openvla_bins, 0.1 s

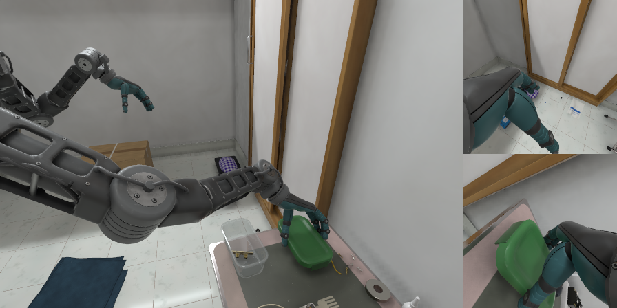R 211 239 662, 18 98 -10, 96 -15 25, 95, tips 18 -17 121, 21 93 126, 4 92 125, -13 92 122. L -360 -179 904, 37 93 5, -54 26 -80, 96, tips 15 12 123, 21 -106 124, 4 -106 125, -13 -107 122. Base. Camera 572, -2 -88 -47

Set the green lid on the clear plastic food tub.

118 117 121 129 125 127 213 128 128 128 128 128 128 128 128 128 128 128 128 128 128 128 128 128 128 255 128 128 128 128 128 128 128 128 128 128 128 128 128 128 128
